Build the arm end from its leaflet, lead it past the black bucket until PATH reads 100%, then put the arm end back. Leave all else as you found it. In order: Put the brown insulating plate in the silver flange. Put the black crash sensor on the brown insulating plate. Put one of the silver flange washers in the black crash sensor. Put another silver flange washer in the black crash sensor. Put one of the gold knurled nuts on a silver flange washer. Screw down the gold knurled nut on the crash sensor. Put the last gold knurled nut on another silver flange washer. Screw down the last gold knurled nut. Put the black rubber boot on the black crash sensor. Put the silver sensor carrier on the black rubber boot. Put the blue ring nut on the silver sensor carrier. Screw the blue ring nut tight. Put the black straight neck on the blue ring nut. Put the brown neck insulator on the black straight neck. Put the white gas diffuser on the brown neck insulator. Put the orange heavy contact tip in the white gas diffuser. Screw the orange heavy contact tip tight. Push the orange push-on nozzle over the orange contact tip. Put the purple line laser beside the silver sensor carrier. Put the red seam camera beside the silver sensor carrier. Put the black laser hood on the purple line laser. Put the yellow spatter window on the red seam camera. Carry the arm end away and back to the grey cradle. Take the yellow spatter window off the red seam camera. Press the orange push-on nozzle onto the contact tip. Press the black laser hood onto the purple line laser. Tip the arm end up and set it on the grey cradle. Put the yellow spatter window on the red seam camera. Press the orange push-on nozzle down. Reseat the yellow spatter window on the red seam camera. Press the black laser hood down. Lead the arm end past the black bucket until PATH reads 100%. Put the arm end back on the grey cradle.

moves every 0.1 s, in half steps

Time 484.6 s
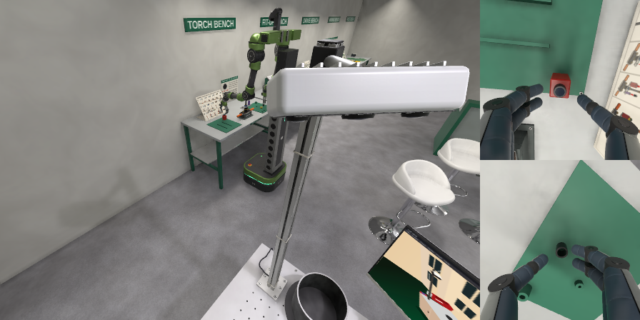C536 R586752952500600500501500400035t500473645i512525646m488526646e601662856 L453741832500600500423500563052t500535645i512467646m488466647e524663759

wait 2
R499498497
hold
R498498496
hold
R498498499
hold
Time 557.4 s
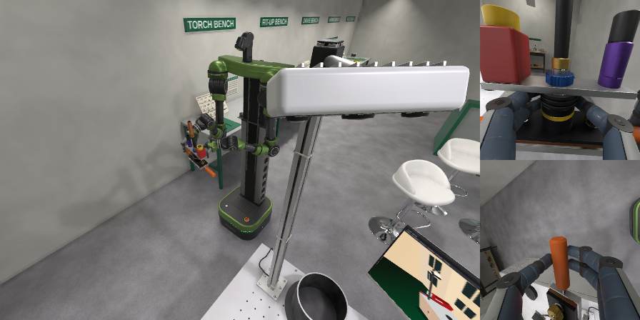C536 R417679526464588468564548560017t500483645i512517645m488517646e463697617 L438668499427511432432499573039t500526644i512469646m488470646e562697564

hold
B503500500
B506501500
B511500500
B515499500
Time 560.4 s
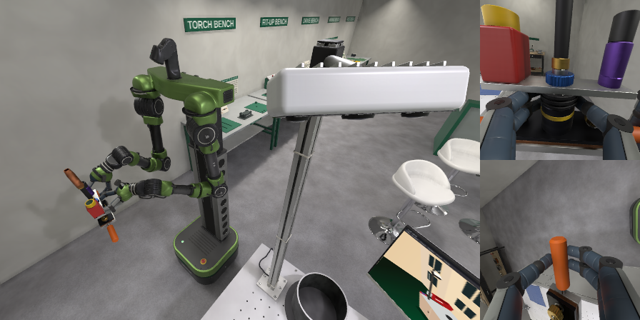C536 R327679421463587468564548560017t500483645i512517645m488517645e374697514 L348668394427511433432498573039t500526644i512469646m488470646e473697461

B569498500
B568498500
B567499500
B565499500
B563499500
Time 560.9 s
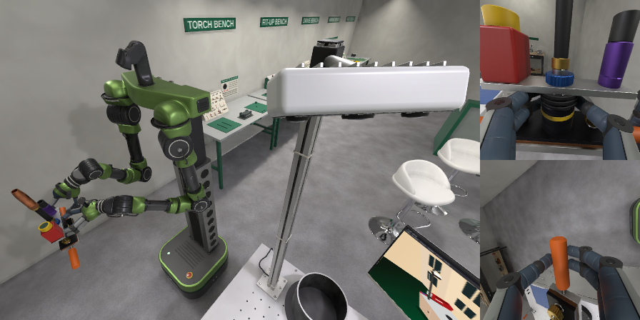C536 R304679395463588468564548560017t500483645i512517645m488517645e352697488 L326668368427511433432498573039t500526644i512469646m488470646e450697434

B561498500
B559499500
B557499500
B555499500
B552498500
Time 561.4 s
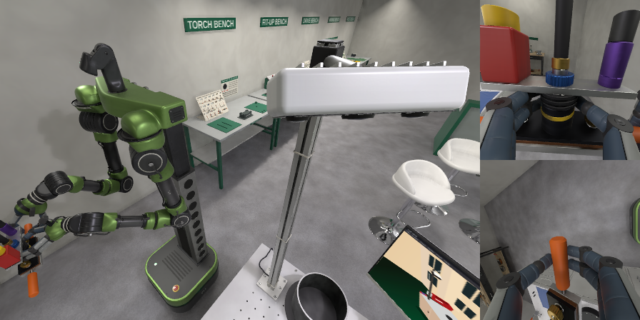C536 R285679372463587468564548560017t500483645i512517645m488517645e333697465 L307668345427511432432498573039t500526644i512469646m488470646e431697412

B549499499
B545499499
B542499500
B539499501
B536500500
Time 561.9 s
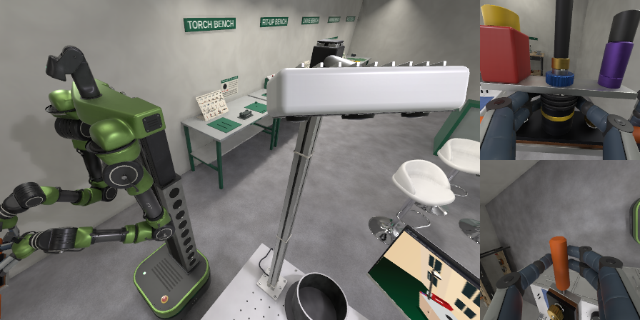C536 R271679356463587468564548560017t500483645i512517645m488517645e318697448 L293668329427511433432498573039t500526644i512469646m488470646e416697394

B532500500
B527499500
B523499500
B520499500
B516500500
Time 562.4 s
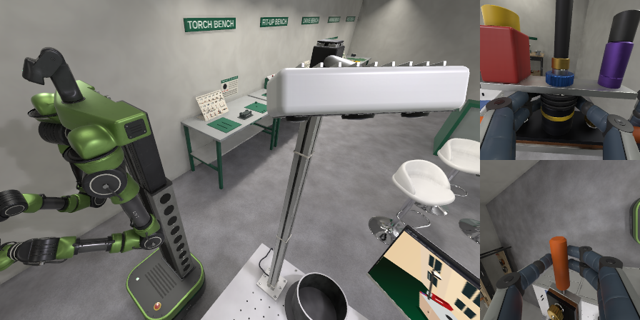C536 R263679346463587468564548560017t500483645i512517645m488517645e309697438 L284668319427511433432498573039t500526644i512469646m488470646e407697384

B512500500
B507500500
B504500500
B502500500
B505500500
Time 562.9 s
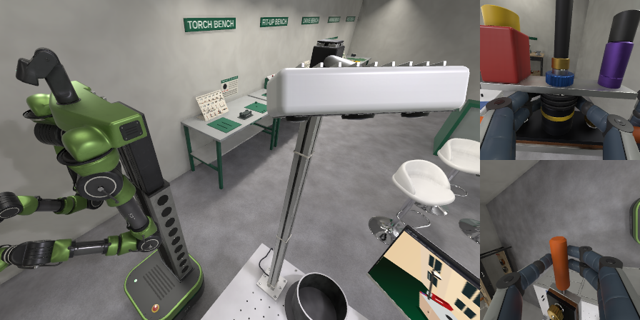C536 R261679344463587468564548560017t500483645i512517645m488517645e306697435 L283668317427510433432498573039t500526644i512469646m488470646e405697381

B509500500
B514500500
B518499500
B522499500
B525499500
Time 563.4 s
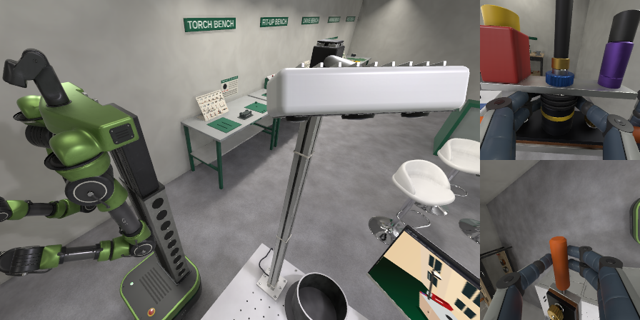C536 R255679337463587468564548560017t500483645i512517645m488517645e301697429 L277668310427511433432498573039t500526644i512469646m488470646e399697375

B529500500
B533499500
B537499499
B540499499
B544500500
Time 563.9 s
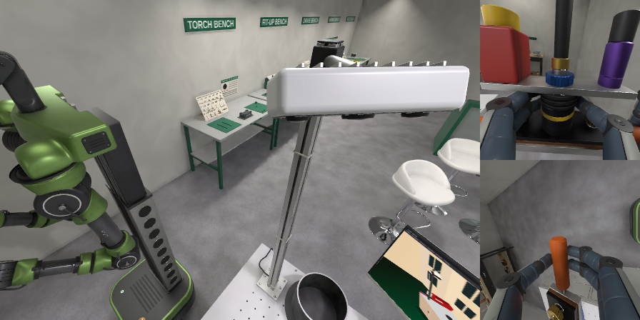C536 R243679324463587468564548560017t500483645i512517645m488517645e290697416 L265668297427511433432498573039t500526644i512469646m488470646e388697362

B547499500
B550499500
B552499500
B555499500
B558498500
